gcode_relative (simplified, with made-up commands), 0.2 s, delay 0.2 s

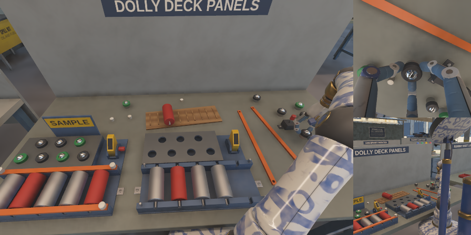R 447 -413 905, -1 0 -100, 100 4 -1, 33, tips 0 -25 146, 20 12 146, -22 13 146. Base. Camera 23 146 1418, 73 -3 -69, -5 -100 0

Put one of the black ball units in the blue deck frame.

G91 G1 X0.2 Y56.5 Z19.5 A0.0 B0.0 C0.0 S18.7
